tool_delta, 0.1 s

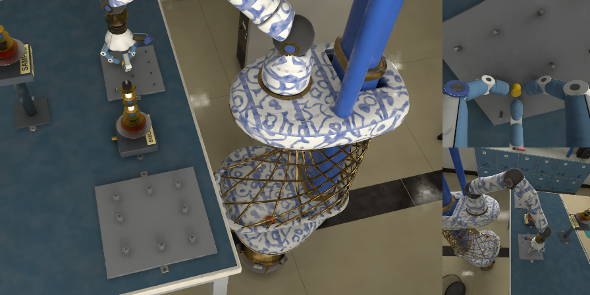R -279 1213 1183, -1 100 0, -58 0 -81, 24, tips 0 -20 132, 17 10 132, -17 10 132. Base. Camera 2028, 3 82 58, 100 -3 0

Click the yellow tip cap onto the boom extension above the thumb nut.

R500500506500500500501t500501500i500500500m500500499
